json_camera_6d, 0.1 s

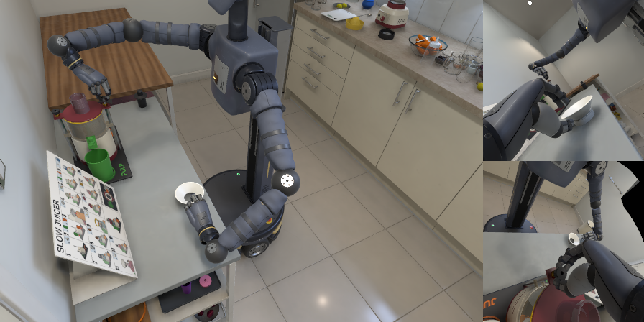R -548 -253 1227, -2 74 67, 95 22 -22, 18, tips 15 28 124, 25 59 125, 6 62 125, -10 43 55, -22 42 51. L -164 162 1141, -38 -9 92, 23 95 19, 30, tips 15 -24 124, 23 -69 126, 6 -69 125, -10 -40 66, -21 -39 60. Base. Camera 1718, 4 -72 -69
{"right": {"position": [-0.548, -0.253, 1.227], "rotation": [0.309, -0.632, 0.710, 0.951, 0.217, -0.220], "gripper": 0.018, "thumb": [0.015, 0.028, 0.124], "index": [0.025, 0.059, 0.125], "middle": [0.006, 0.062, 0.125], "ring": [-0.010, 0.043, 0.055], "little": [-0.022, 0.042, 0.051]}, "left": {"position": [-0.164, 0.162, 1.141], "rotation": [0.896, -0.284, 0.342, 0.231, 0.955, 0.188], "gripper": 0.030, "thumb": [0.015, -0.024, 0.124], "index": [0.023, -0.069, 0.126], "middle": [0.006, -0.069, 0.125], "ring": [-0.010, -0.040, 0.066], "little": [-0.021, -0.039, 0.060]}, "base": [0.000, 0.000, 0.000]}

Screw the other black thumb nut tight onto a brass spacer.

{"right": {"position": [-0.550, -0.252, 1.227], "rotation": [0.308, -0.633, 0.710, 0.951, 0.217, -0.220], "gripper": 0.003, "thumb": [0.019, 0.046, 0.119], "index": [0.022, 0.047, 0.120], "middle": [0.006, 0.058, 0.123], "ring": [-0.010, 0.044, 0.055], "little": [-0.022, 0.042, 0.051]}, "left": {"position": [-0.164, 0.162, 1.141], "rotation": [0.896, -0.284, 0.342, 0.231, 0.955, 0.188], "gripper": 0.030, "thumb": [0.015, -0.024, 0.124], "index": [0.023, -0.069, 0.126], "middle": [0.006, -0.070, 0.125], "ring": [-0.010, -0.040, 0.066], "little": [-0.021, -0.039, 0.060]}, "base": [0.000, 0.000, 0.000]}
